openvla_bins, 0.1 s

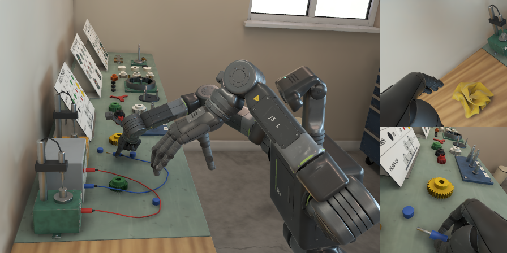R -283 105 1750, -47 78 41, 19 -36 91, 2, tips 15 33 124, 16 57 125, 6 44 71, -10 40 63, -21 40 57. L -13 82 933, -7 92 38, 99 1 17, 96, tips 15 12 123, 21 -106 124, 4 -106 125, -13 -107 122, -28 -104 102. Base. Camera 1663, 8 -92 -38

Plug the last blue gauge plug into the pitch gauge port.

124 124 121 129 117 123 0 127 123 130 127 133 130 128 128 128 128 128 127 127 128 128 128 128 128 128 128 128 255 128 128 128 128 128 128 128 128 128 128 128 128 128 128 128 128 128 128
